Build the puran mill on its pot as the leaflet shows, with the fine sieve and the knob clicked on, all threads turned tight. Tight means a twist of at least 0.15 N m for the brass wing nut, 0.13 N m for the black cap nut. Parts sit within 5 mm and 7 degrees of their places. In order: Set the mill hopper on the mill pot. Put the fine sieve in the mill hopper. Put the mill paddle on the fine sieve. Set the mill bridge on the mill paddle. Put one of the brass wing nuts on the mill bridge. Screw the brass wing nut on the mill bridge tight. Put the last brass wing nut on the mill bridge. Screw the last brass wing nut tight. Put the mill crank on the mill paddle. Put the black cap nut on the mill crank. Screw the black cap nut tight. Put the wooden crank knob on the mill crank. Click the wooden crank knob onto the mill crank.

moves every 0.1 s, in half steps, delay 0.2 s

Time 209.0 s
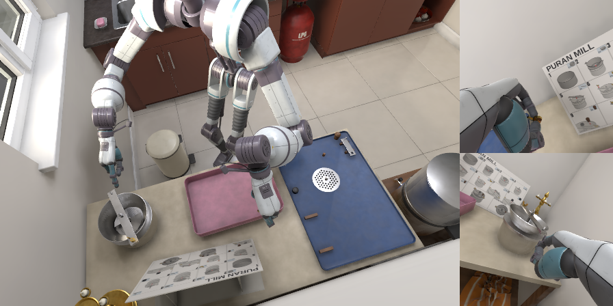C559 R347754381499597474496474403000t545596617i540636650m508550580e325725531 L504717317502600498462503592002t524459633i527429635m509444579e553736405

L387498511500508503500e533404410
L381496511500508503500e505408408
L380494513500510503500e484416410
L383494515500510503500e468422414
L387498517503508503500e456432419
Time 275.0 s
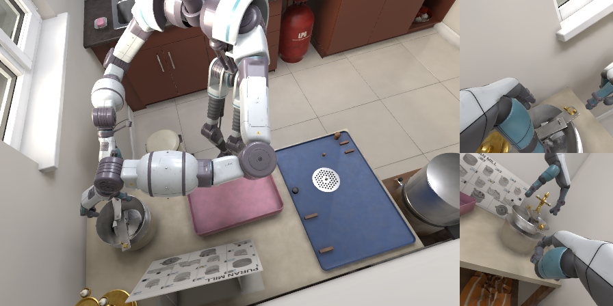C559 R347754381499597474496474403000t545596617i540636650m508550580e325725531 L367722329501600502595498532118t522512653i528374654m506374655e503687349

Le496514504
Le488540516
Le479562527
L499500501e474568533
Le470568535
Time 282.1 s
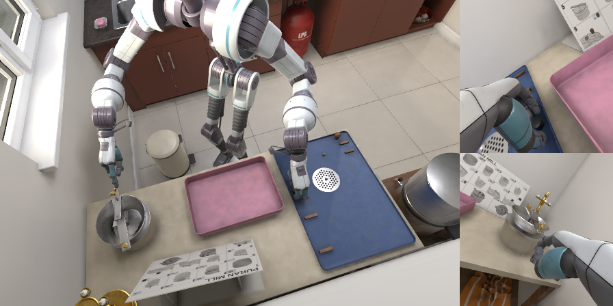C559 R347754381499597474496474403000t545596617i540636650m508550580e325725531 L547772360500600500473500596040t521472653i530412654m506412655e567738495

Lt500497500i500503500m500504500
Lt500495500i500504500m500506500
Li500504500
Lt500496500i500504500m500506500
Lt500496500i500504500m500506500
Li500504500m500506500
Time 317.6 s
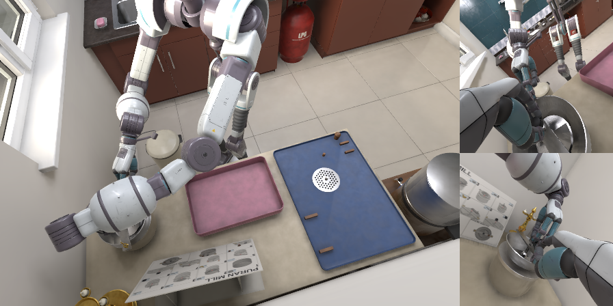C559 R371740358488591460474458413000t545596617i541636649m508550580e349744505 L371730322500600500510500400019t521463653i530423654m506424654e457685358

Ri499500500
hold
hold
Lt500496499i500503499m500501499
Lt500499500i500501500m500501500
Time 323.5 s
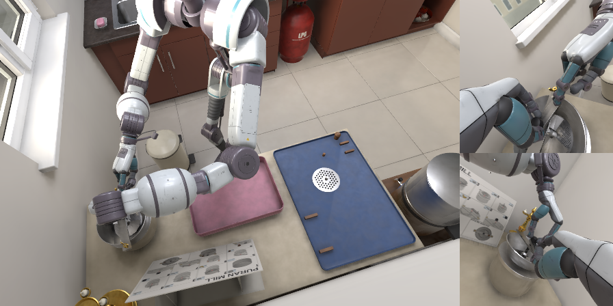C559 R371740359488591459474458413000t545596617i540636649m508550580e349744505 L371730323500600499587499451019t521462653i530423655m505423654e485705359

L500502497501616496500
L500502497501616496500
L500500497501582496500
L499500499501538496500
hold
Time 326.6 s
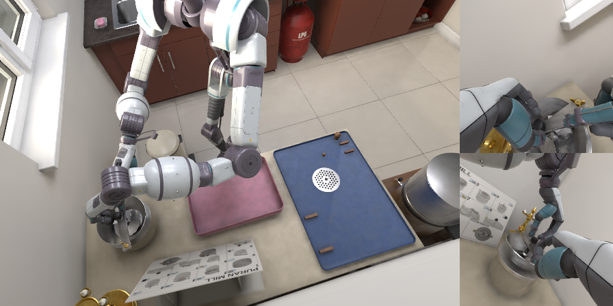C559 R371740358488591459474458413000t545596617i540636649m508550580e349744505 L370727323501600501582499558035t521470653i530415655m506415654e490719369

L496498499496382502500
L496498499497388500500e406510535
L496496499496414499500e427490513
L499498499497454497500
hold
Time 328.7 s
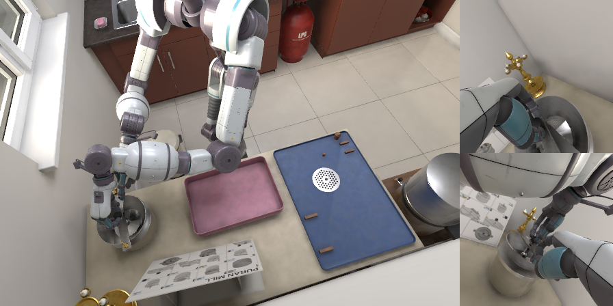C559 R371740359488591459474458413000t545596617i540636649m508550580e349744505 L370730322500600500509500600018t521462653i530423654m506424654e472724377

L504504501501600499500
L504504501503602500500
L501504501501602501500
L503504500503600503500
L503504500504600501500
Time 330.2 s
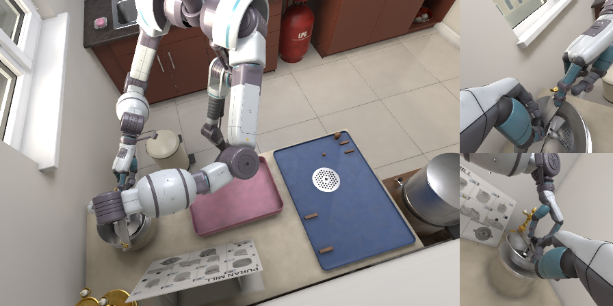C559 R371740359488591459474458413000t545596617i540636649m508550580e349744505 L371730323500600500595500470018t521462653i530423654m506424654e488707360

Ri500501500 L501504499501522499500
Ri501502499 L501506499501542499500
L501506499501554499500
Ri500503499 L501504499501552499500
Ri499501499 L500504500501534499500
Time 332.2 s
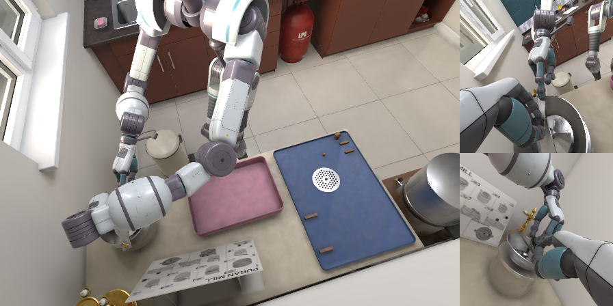C559 R371740359488591459475458413000t545596617i541636649m508550580e348744505 L371730323500600499547499412017t524461653i530423654m505425654e469694357

L501506499501514499500
L501506499500526497500
Ri497499501 L501506499499532499500
L500504497499532499500e474468495
Lt495482494
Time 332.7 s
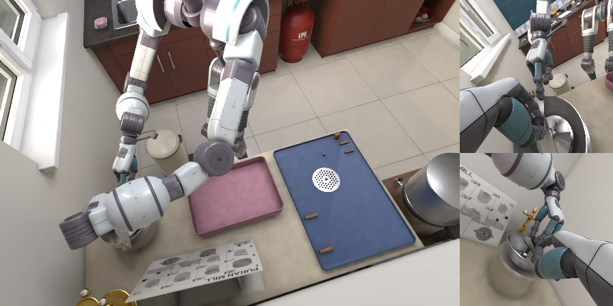C559 R371740359488591459475458413000t545596617i540636650m508550580e348744505 L371730322500600500537500407017t523461653i530423654m505425654e464691357

L503504497501508499500
hold
hold
R497498500 L501506499499502499500t494484495i499514496
R497488503i498499500 Lt497492498i500507498m501503499
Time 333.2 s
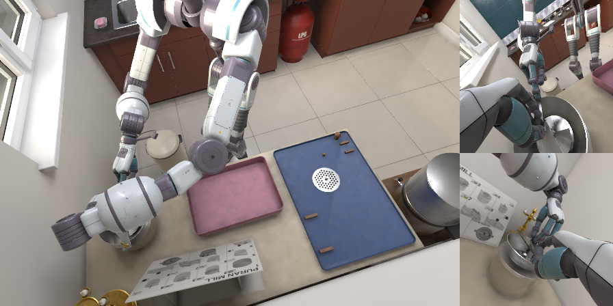C559 R371740359488591459475458413000t545596617i540636650m508550580e348744505 L371730322500600500527500404017t523460653i530423654m505425654e462688357

R497480506 Lt501500500i500499500m500501500
R499482504 Lm500499500e494508506
Lt500500499i500498500e489516512
Ri500501499 L500506500t499500500m500499500e486520514
R500496500 L500498500t499501500i500498500m500499500e490512510
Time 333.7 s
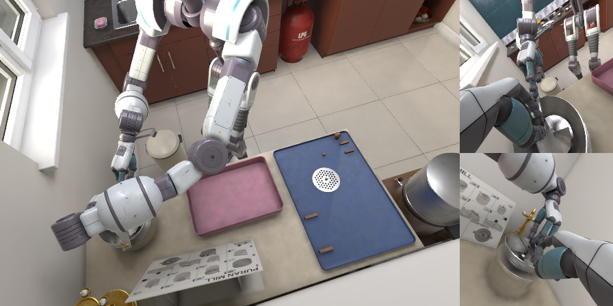C559 R371737359488591459475458413000t545596617i538634650m508550580e348743504 L371730322500600500526500403020t525462653i530422655m505423654e462689358

R500480506i501501499 L500484500t498505500i500495500m500494500e500494497
R505466518i501501500 L503466500t497510500i500491500m501488500e512474484
R512466542503496500500i501501500 L507446501e522458474
R519482567506492500500 L523434505500496500500m501495500e538470475
R516508590508488497500i501500500 L555434509501488501500e570498476
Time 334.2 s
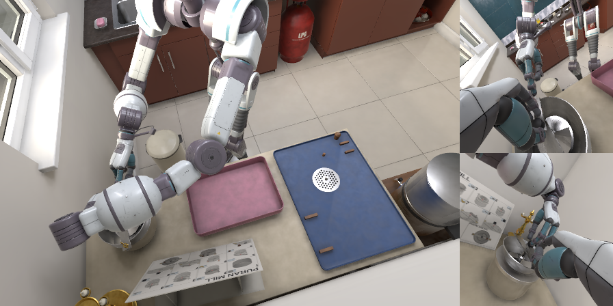C559 R371732362488591459474458413000t545596617i539636649m508550580e346742505 L371726322501600499526499403035t522470653i530415654m505414654e463686356

R504536598511486497500 L584444514501482501500i499499500e603524479
R475558581513484498500 L605458514501476501500
R446568551513484498500 L614468517503474500500
R417570515514482497500 L616478520503472500500
R404564491514484497500 L615484521503474500500
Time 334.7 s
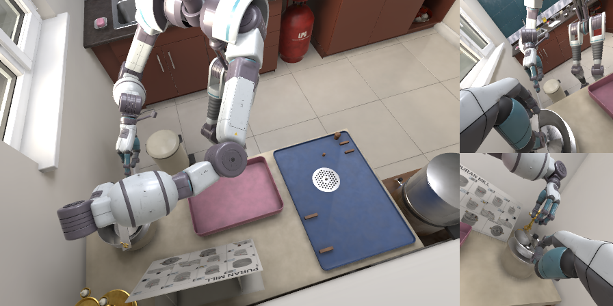C559 R371739382493594465484465408000t545596617i540636649m508550580e336736527 L389711325500600498539498408042t521473653i530412654m506411654e488690352

R402554478511486497500 L617488523503474500500
R416546481507488498500 L617490526503472500500
R442532491504494498500 L619492528503472500500
R469520501 L620494531503472500500e642502531
R489508503500500500500 L620496531503474500500
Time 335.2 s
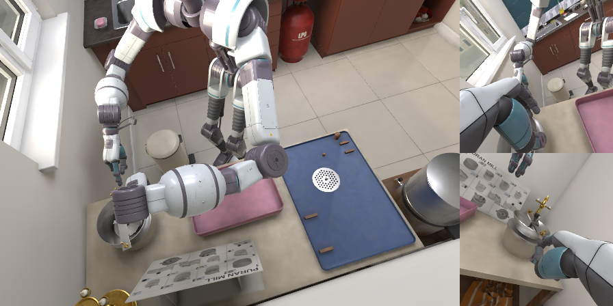C559 R349753380499596474496474404000t545596617i540636649m508550580e325724530 L418707332500600498559498419042t521473653i529411654m506411654e522696355

L617496531503474500500
L615498533503474500500
L614500534503472500500
L610500533501474501500
L600502532501476501500
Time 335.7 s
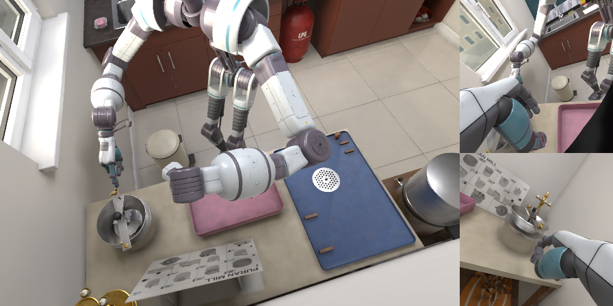C559 R347754380499597474496474404000t545596617i540636649m508550580e324724531 L447706340501600499576499435042t521473653i529411654m506411654e559692367

L577500526500482500500
L556502520501488499500
R497502500 L543502513501490499500
L541502512503490500500
L543500513501490501500
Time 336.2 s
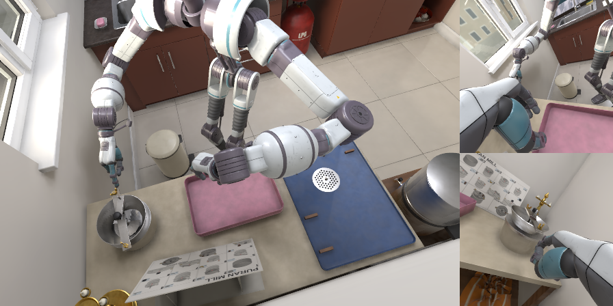C559 R347754381499597474496474404000t545596617i540636649m508550580e324724531 L467706348500600499586499449042t521473653i529411654m506411654e584677381

L540500513500492500500
L530500512500494500500e535436525
L521502509500494500500
L516502507
L516502507500496500500
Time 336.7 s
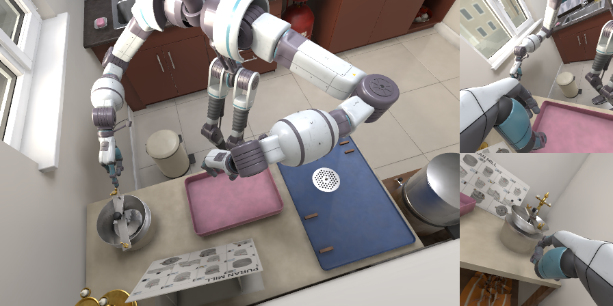C559 R347754381499597474496474404000t545596617i540636649m508550580e324724531 L476706351500600499589500455042t521473653i529411654m506411654e595660388

L520500508500496500500e509544522
L523502508501496499500e509542522
L520500508501496499500e505544521
L519500507500494500500e506544525
L519500509500494500500e506540525
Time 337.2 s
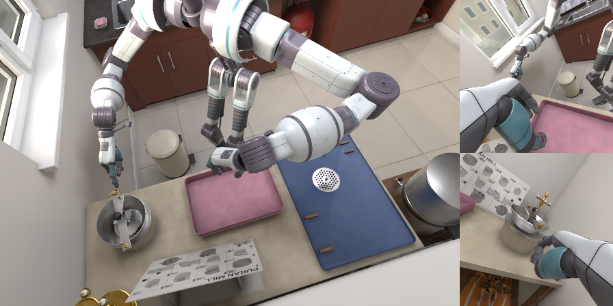C559 R347754381499597474496474404000t545596617i540636649m508550580e324724531 L481706353500600500591499459042t521473653i529411654m506411654e597669394

L520502508e503540523
L527500512500494500500e506548534
L553502523500486500500e509580566
L581508536501480499500e512608600
L601506544501476499500
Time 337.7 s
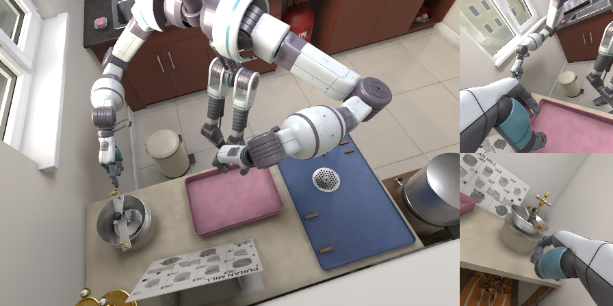C559 R347754380499597474496474404000t545596617i540636649m508550580e324724531 L488706356500600499594500465042t521473653i529411654m506411654e599683404

L607506550501474499500
L609508551501474499500
L606508551501474499500
L605508553500474497500
L606510554500474497500
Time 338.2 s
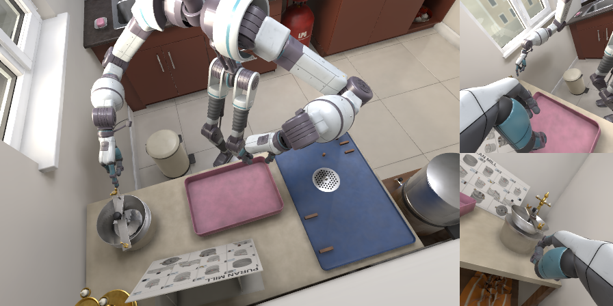C559 R347754381499597474496474404000t545596617i540636649m508550580e324724531 L512708367499600499599501484042t521473653i529411654m506411654e600708437

L606512557501474499500
L605514556501474499500
L603514557501474499500
L602516558503474497500
L600518560503472497500e486496619
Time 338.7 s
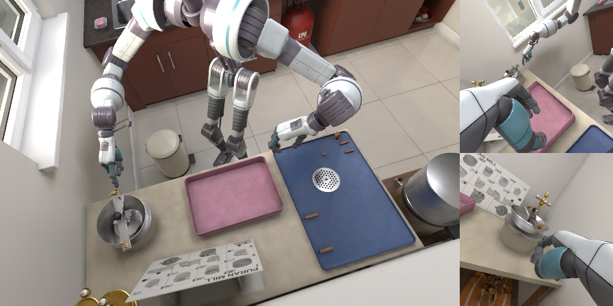C559 R347754381499597474496474404000t545596617i540636649m508550580e324724531 L538710381499600499600501508042t521473653i529411654m506411654e595718469

L599520561501472499500e493474629
L601522563501474499500e487472626
L599524564501474499500e489454630
L598528563499474499500e486440630
L596532564500474497500e474456617
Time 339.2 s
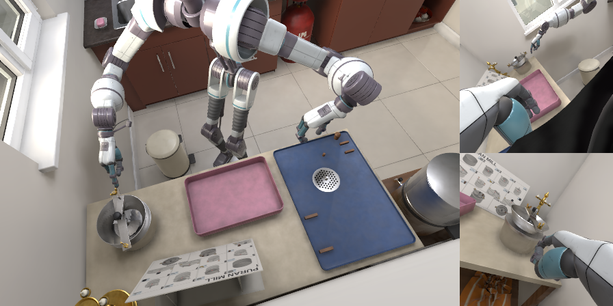C559 R347754381499597474496474404000t545596617i540636649m508550580e324724531 L563715397500600500595500531042t521473653i529411654m506411654e591714500

L592536566500474497500
L591542564501474499500
L586550563500474500500
L582556562500472500500
L574568559501472499500
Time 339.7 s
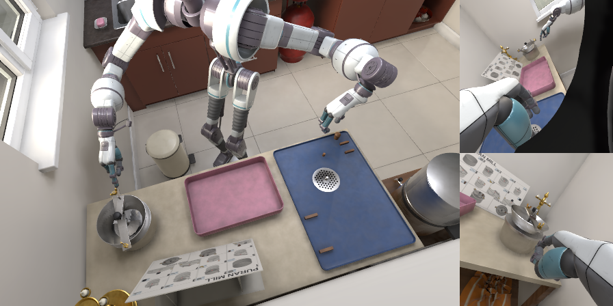C559 R347754381499597474496474404000t545596617i540636649m508550580e324724531 L589725415500600499584500554042t521473653i529411654m506411654e581709524

L565578554501474499500
L548588540501480499500e447532524
L532588525500484497500
L514572511
L504550504
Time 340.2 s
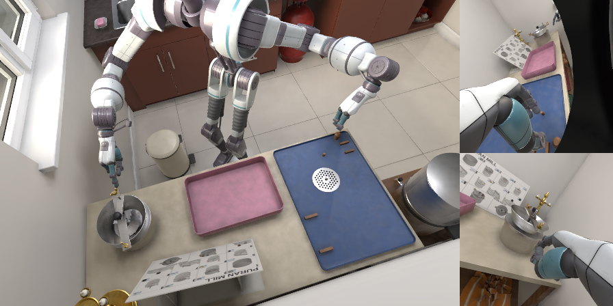C559 R347754381499597474496474404000t545596617i540636649m508550580e324724531 L604745427500600499571501570042t521473653i529411654m506411654e567715533

L500524500
L500510500500500500500
hold
hold
L499516499
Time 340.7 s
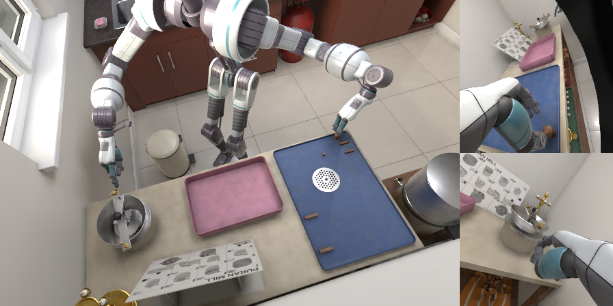C559 R347754381499597474496474404000t545596617i540636649m508550580e324724531 L605751427500600499570500571042t521473653i529411654m506411654e565717533

L500534497
L500554497
L500562497
L500558500
L500544500e486518492
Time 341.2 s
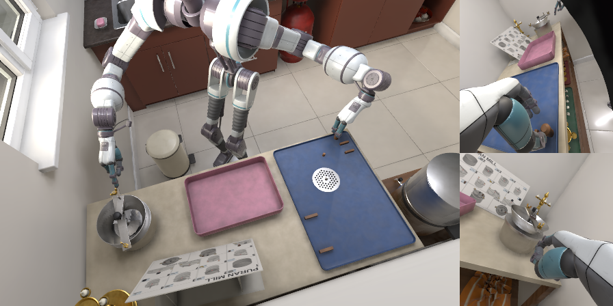C559 R347754381499597474496474404000t545596617i540636649m508550580e324724531 L605759427500600499570500571042t521473653i529411654m506411654e563719532

L500530500
L499518499
L500508500
hold
hold
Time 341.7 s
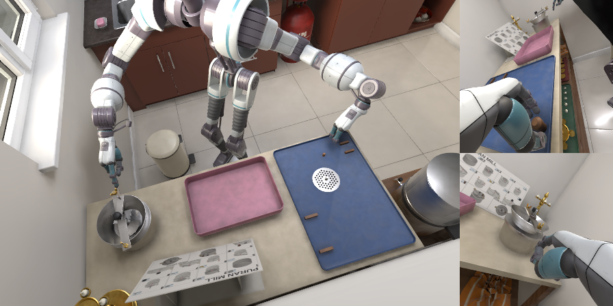C559 R347754381499597474496474404000t545596617i540636649m508550580e324724531 L605768427500600499570500571042t521473653i529411654m506411654e560722531

hold
Lt500497500i500503500m500502500
Lt500496500i500505500m500504500
Lt500496500
Lt500496500i500505500m500504500
Li500505500m500504500
Lt500497500i500505500m500504500
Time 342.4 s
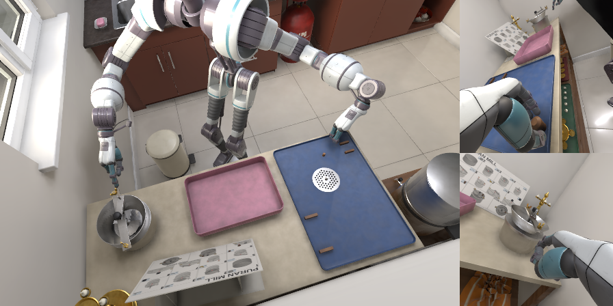C559 R347754381499597474496474404000t545596617i540636649m508550580e324724531 L605768427500600499570500571034t522469653i529416654m506415654e560722531

Lt500497500i500505500m500504500
Lt500497500i500505500m500504500
Lt500501500i501500500m500504500
Lm500504501
Li500499500m500504501
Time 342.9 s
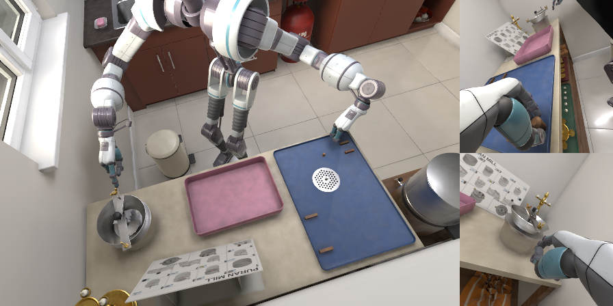C559 R347754381499597474496474404000t545596617i540636649m508550580e324724531 L605768427500600499570500571024t522466653i529422655m506421654e560722531

Lm500505500
Lm500506500
Lm500503500
Lt500494499i500504499m500501499
Lt500490498i500506498m500501498
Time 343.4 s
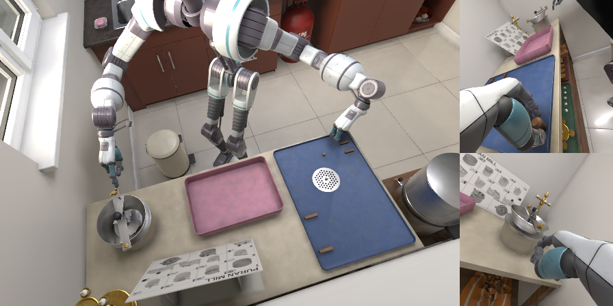C559 R347754381499597474496474404000t545596617i540636649m508550580e324724531 L605768427500600499570500571024t522468653i530421655m506428655e560722531

L500498500
L500492500t500491498i500506498m500503498
L500484500t501489498
L500478500i500507498m500504499
L500470500t501489498
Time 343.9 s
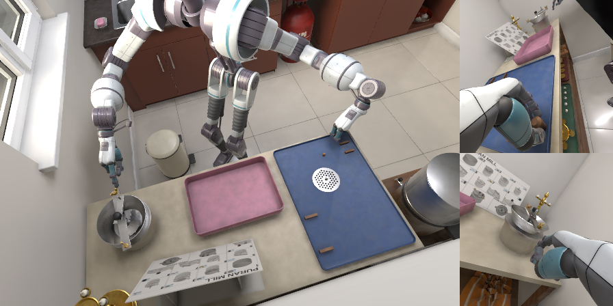C559 R347754381499597474496474404000t545596617i540636649m508550580e324724531 L605767427500600499570500571020t521466653i530423654m506427654e561722531

L500460500
L500458500
L501460499
L501470499
hold
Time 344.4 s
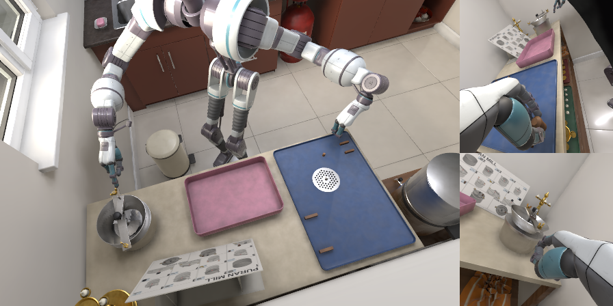C559 R347754381499597474496474404000t545596617i540636649m508550580e324724531 L605757427501600499570500571019t522465653i530423654m506428654e563718532

hold
hold
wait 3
L501502501
hold
hold
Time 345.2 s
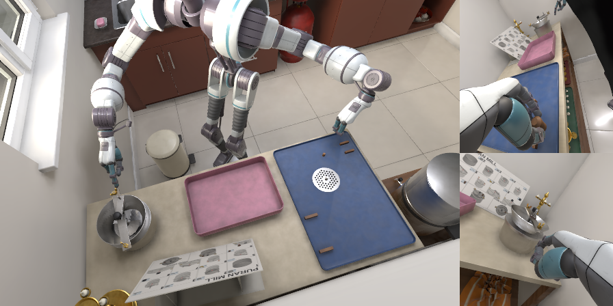C559 R347754381499597474496474404000t545596617i540636649m508550580e324724531 L605756427500600499570500571019t522465653i530423654m506428654e564718532

hold
Le491518489
L499500499e480540475
Le471554464
Lt501488497i499508498e469556460
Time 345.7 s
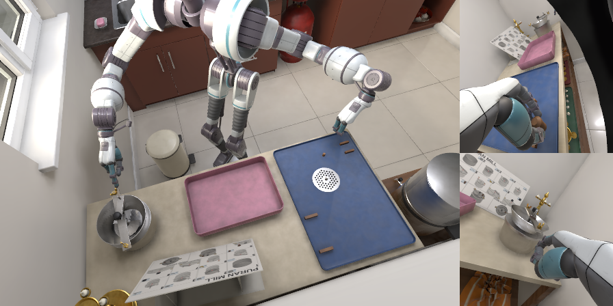C559 R347754381499597474496474404000t545596617i540636649m508550580e324724531 L605756427500600499570500571019t522465653i530423654m506428654e562721530

Lt501486496i499509497m500504498e471554455
Lt501484496i499511497m500505498e472552454
Le473550450
Le475544451
Lm501505498
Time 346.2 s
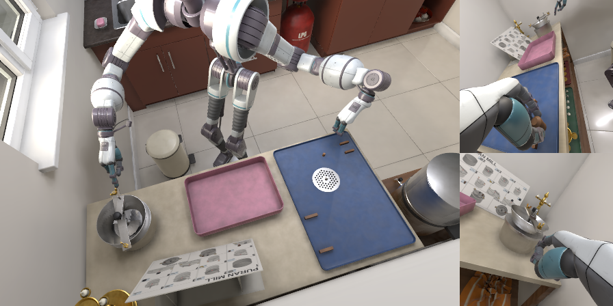C559 R347754381499597474496474404000t545596617i540636649m508550580e324724531 L605756427500600499570501571019t522464653i530423654m505428654e554735519

L499498499e495510485
L500500500503500500500t501486496i500510497m501504498
L500500500t501490498i500508498m500503499
hold
hold
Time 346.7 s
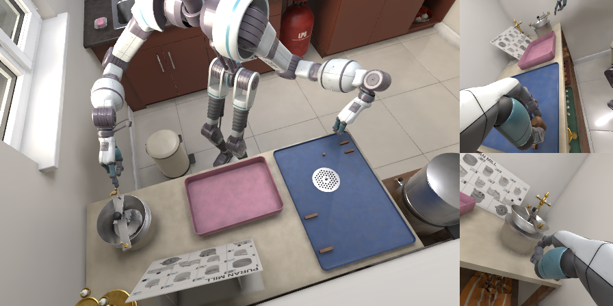C559 R347754381499597474496474404000t545596617i540636649m508550580e324724531 L605756427500600500570500571019t522464653i530423655m506428654e553739515

L500484500t501489497e515482517
L497464497e532460536
L493434490t501488497i499508497e559428554
L484414479499502499500t501486497i499510497m501504498e579402559
L472404462499504499500t501485496i499511496m501505498e587392550
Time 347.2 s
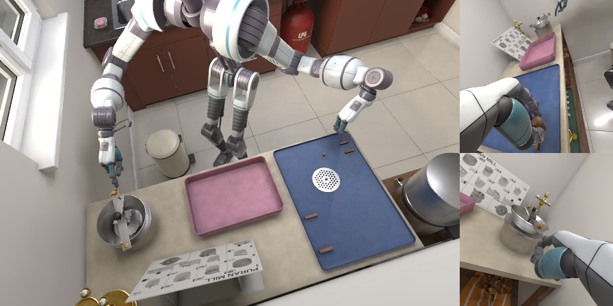C559 R347754381499597474496474404000t545596617i540636649m508550580e324724531 L604749426500600500570499571019t522465653i530423655m506428654e559731521

L459408447499504501500t501484496e577420515
L447416433497504503500
L437426427497506503500
L430436422499506501500
L427444422499506501500
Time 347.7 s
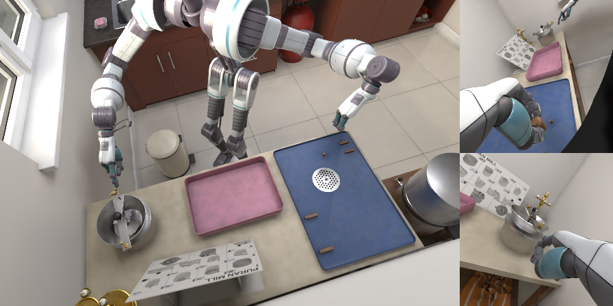C559 R347754381499597474496474404000t545596617i540636649m508550580e324724531 L594727413501600500573499568019t521465653i529423654m506428654e577714522

L423450424499504501500
L419456423499504501500e542504424
L416462423500504500500
L415466424499506501500t501486496i500509497m500504498
L411468426499506501500t501485496i500510497
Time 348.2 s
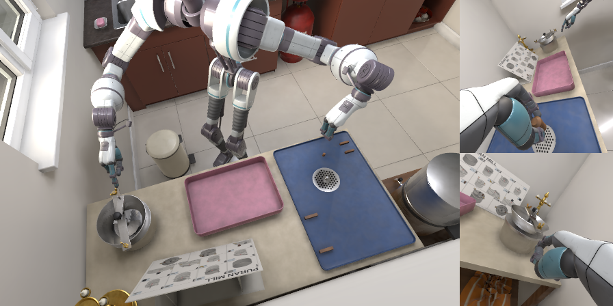C559 R347754381499597474496474404000t545596617i540636649m508550580e324724531 L574715393501600501576499565019t521465653i529423654m506428654e589713504

L409472427499506501500t501484496i500511497
L406474430m500505498
L405476432497504500500
L402478434497506500500
L399480437499506501500
